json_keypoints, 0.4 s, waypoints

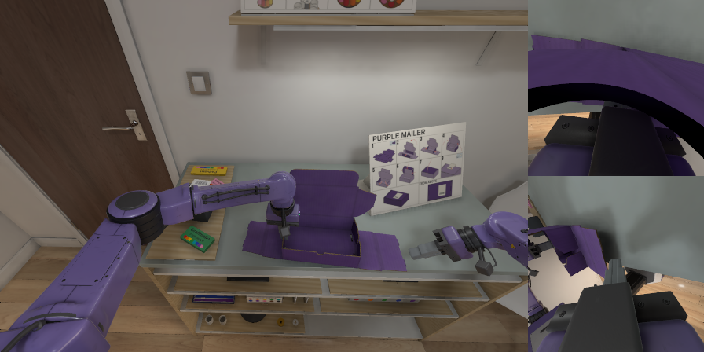R 577 -337 865, -5 70 -72, 5 -71 -70, 0. L 551 56 862, 1 -11 -99, 7 -99 11, 2. Base. Head 14 41. Camera 132 20 1466, 74 19 -65, 24 -97 0
{"right": {"points": [583.0, -420.3, 950.7, 576.0, -329.7, 871.7, 577.1, -343.9, 857.8]}, "left": {"points": [550.4, 69.1, 981.4, 552.1, 45.4, 863.3, 550.6, 67.5, 860.9]}, "base": [0.0, 0.0, 0.000], "head": [0.247, 0.707]}

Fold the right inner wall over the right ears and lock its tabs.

{"right": {"points": [580.4, -380.4, 931.8, 573.4, -288.0, 854.8, 574.4, -302.0, 840.6]}, "left": {"points": [550.8, 69.0, 981.1, 552.4, 46.4, 862.8, 551.0, 66.6, 860.7]}, "base": [-0.1, 0.0, 0.000]}
